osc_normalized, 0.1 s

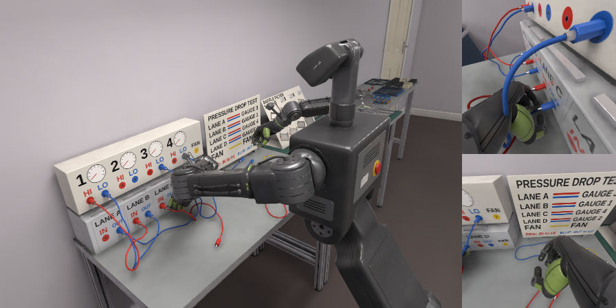R 475 -207 189, 12 57 -81, 94 -33 -9, 4, tips 17 33 107, 18 61 108, 6 43 74, -10 40 66, -22 39 59. L 608 152 31, 48 -7 -88, 0 -100 8, 9, tips 17 -30 106, 17 -65 108, 7 -43 74, -10 -41 65, -21 -39 59. Base. Camera -299 785 738, 62 -66 -42, -75 -66 -6

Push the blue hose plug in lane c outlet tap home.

[0.000, 0.000, 0.000, 0.000, 0.000, 0.000, 0.91, 0.000, 0.000, 0.000, 0.000, 0.000, 0.000, 0.000, 0.000, 0.000, 0.000, 0.000, 0.000, 0.000, 0.000, 0.000, -0.036, 0.005, 0.065, -0.013, 0.001, -0.007, 0.80, 0.000, 0.000, 0.000, 0.000, 0.000, 0.000, 0.000, 0.000, 0.000, 0.000, 0.000, 0.000, 0.000, 0.000, 0.000, 0.000, 0.000, 0.000]
